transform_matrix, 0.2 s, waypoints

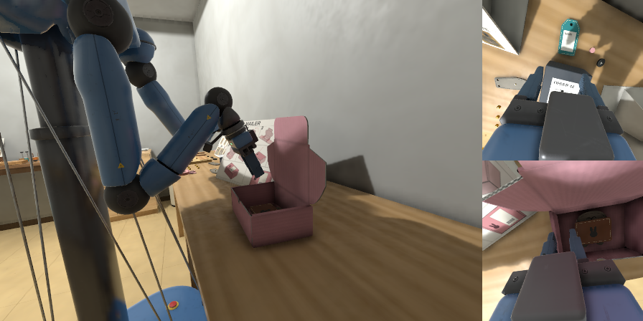R 411 -169 118, 42 -1 -91, 0 -100 0, 28. L 515 517 124, 24 7 -97, 28 -96 0, 73. Base. Camera 219 -757 264, 24 95 -18, 96 -26 -7
right matrix: 0.907 -0.002 0.422 0.411 0.000 -1.000 -0.005 -0.169 0.422 0.005 -0.907 0.118; gripper: 0.028
left matrix: 0.929 0.279 0.243 0.515 0.270 -0.960 0.068 0.517 0.253 0.002 -0.968 0.124; gripper: 0.073
base: 0.000 0.000 0.000

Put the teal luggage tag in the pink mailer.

right matrix: 0.907 -0.002 0.421 0.411 0.000 -1.000 -0.005 -0.169 0.421 0.005 -0.907 0.118
left matrix: 0.948 0.279 0.151 0.554 0.276 -0.960 0.043 0.524 0.157 0.001 -0.988 0.102
